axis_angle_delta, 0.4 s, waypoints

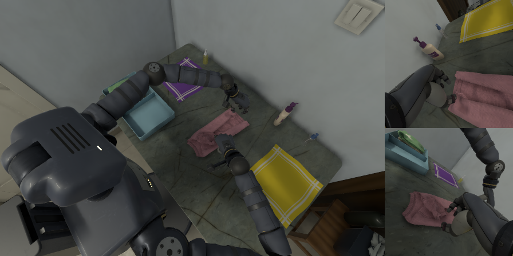R 464 -48 88, 12 25 -96, 43 86 28, 17, tips 15 24 124, 15 69 125, 6 43 74, -10 40 66, -22 39 59. L 681 14 79, -2 2 -100, -60 80 3, 17, tips 15 -25 124, 15 -69 126, 7 -43 74, -10 -40 66, -22 -40 59. Base. Camera 189 -203 876, 27 34 -90, 76 -65 -2

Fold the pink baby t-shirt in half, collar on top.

right position: 0.9 -1.1 1.0; rotation: -0.26 0.15 -0.95 3.9; gripper: 1.7; thumb: 0.0 -0.1 0.0; index: 0.0 0.0 0.0; middle: 0.0 0.0 0.0; ring: 0.0 0.0 0.0; little: 0.0 0.0 0.0
left position: -0.2 0.2 0.8; rotation: -0.41 -0.23 0.88 3.6; gripper: 1.7; thumb: 0.0 0.0 0.0; index: 0.0 0.0 0.0; middle: 0.0 0.0 0.0; ring: 0.0 0.0 0.0; little: 0.0 0.0 0.0
base: 0.0 0.0 0.0
